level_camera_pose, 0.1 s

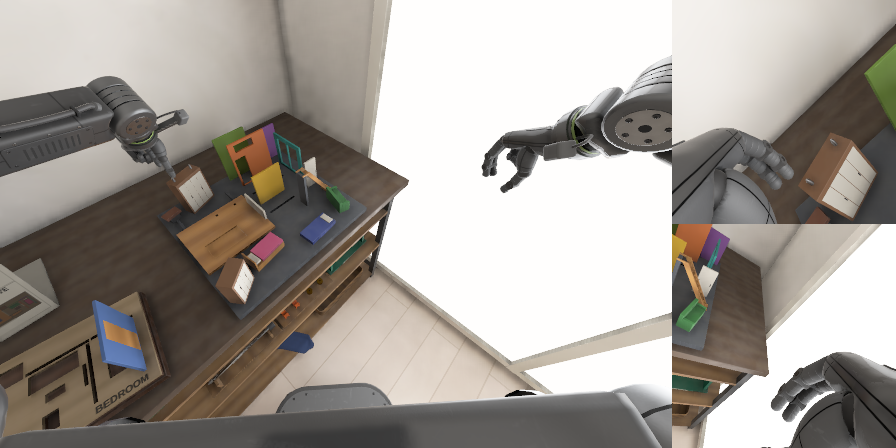R 287 296 331, 0 100 0, -23 0 97, 29, tips 13 19 105, 20 60 105, 6 60 105, -8 34 56, -18 33 50. L -399 376 461, 1 100 -1, 71 -2 -71, 48, tips 12 -9 104, 20 -69 106, 5 -70 105, -8 -34 56, -18 -32 50. Base. Camera 589, 0 79 61, 100 0 0
R572574333500600500477500597029t500500500i500500500m500500500r500500500l500500500 L400594365501600499571498429048t500500500i500500500m500500500r500500500l500500500 B500500500

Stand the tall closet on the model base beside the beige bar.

Rt500501500i500499500 L396599375500600499585500447048i499500500l500500499
